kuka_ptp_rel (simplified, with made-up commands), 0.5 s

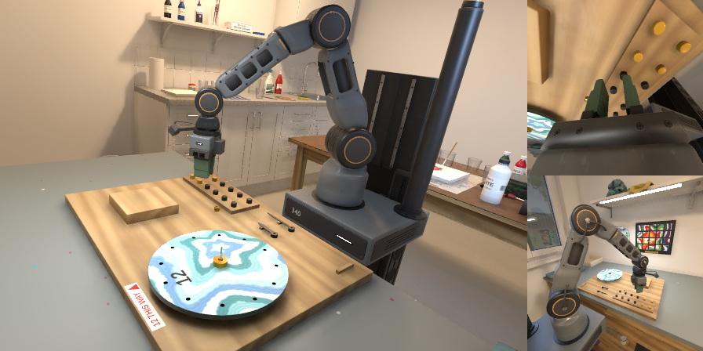R joints 32 17 116 1 46 20, 399 -208 85, 1 0 -100, -79 -62 -1, 26. Torso joints 486. Base. Camera 858 517 393, -64 -69 -33, -75 65 12

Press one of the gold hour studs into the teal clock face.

PTP_REL {A1 5.51, A2 2.92, A3 -0.44, A4 0.00, A5 -2.49, A6 -11.40}
